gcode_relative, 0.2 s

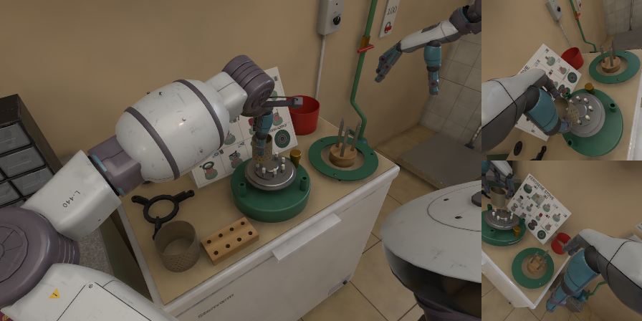R 595 -439 323, -1 -1 -100, 94 34 -1, 119, tips 21 -14 152, 30 130 154, 6 130 155. L 675 -17 237, -1 1 -100, -81 59 1, 31, tips 22 -23 153, 22 -93 154, 9 -55 79. Camera 143 308 720, 68 -33 -66, -48 -88 -5

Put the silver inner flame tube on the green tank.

T1 G91 G1 X-0.1 Y0.0 Z0.0
T2 G91 G1 X3.0 Y-20.4 Z-16.8 A0.1 B0.0 C-1.0 S15.5
